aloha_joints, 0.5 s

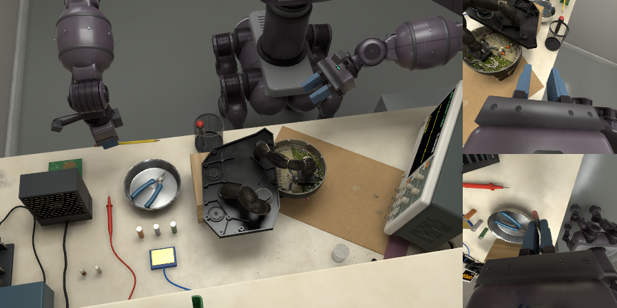R joints 97 110 -91 90 111 -68 -104, 596 -619 130, 4 6 -100, -98 -21 -5, 7. L joints 114 55 -87 127 -144 26 -120, 565 -92 196, 23 -85 -46, -97 -26 0, 30. Torso joints 127. Camera 1289 -452 1138, -51 11 -85, 17 99 3
[1.987, 0.960, -1.523, 2.221, -2.517, 0.447, -2.100, 0.32, 1.699, 1.912, -1.582, 1.563, 1.938, -1.187, -1.822, 0.07, 0.127]

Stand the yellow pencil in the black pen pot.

[1.987, 0.959, -1.523, 2.221, -2.517, 0.448, -2.100, 0.32, 1.793, 1.915, -1.385, 1.964, 1.360, -1.394, -1.403, 0.00, 0.127]
